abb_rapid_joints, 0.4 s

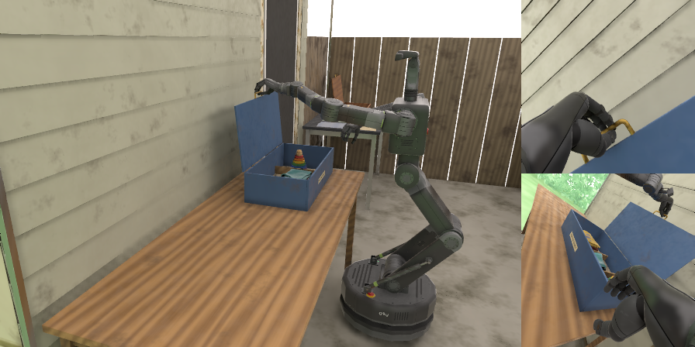R joints 84 103 -102 118 144 -38 -78, 329 -337 972, 21 31 -93, 53 76 38, 48, tips 15 15 125, 21 78 126, 4 79 126, -12 79 122, -27 82 109. L joints 100 11 -82 54 12 -45 73, 785 61 1291, 81 1 -59, -59 0 -81, 0, tips 16 -41 122, 21 -53 123, 4 -54 123, -13 -54 122, -28 -55 109. Torso joints 323. Base. Camera -21 2176 1572, 33 -89 -31, -94 -35 1
T_ROB_R: MoveAbsJ [83.9,102.9,-101.8,118.1,144.0,-38.0,-78.1], vmax, fine, tool0;
T_ROB_R: g_MoveTo 48.3;
T_ROB_R: Set_thumb [15.1,15.3,124.6];
T_ROB_R: Set_index [21.3,78.1,125.8];
T_ROB_R: Set_middle [3.7,79.0,125.5];
T_ROB_R: Set_ring [-12.1,79.2,121.6];
T_ROB_R: Set_little [-27.3,81.5,109.5];
T_ROB_L: MoveAbsJ [99.8,11.0,-82.2,54.0,12.5,-45.0,73.1], vmax, fine, tool0;
T_ROB_L: g_MoveTo 0.0;
T_ROB_L: Set_thumb [15.6,-41.3,122.0];
T_ROB_L: Set_index [21.1,-52.5,123.4];
T_ROB_L: Set_middle [3.8,-53.7,123.0];
T_ROB_L: Set_ring [-12.6,-54.3,121.8];
T_ROB_L: Set_little [-27.9,-55.3,109.2];
Set_torso [322.8];
Set_base [0.0,0.0,0.0];

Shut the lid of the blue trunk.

T_ROB_R: MoveAbsJ [83.9,103.1,-101.4,118.3,143.9,-38.2,-77.8], vmax, fine, tool0;
T_ROB_R: g_MoveTo 48.1;
T_ROB_R: Set_thumb [15.2,15.0,124.6];
T_ROB_R: Set_index [21.3,78.3,125.8];
T_ROB_R: Set_middle [3.7,79.1,125.5];
T_ROB_R: Set_ring [-12.1,79.4,121.7];
T_ROB_R: Set_little [-27.2,81.7,109.5];
T_ROB_L: MoveAbsJ [101.4,17.2,-81.9,69.8,16.7,-55.8,72.3], vmax, fine, tool0;
T_ROB_L: Set_thumb [18.6,-60.4,114.2];
T_ROB_L: Set_index [20.1,-43.0,119.4];
T_ROB_L: Set_middle [3.9,-51.6,122.1];
T_ROB_L: Set_ring [-12.4,-51.1,120.4];
T_ROB_L: Set_little [-26.9,-53.3,109.2];
Set_torso [321.2];
Set_base [0.1,0.0,0.0];
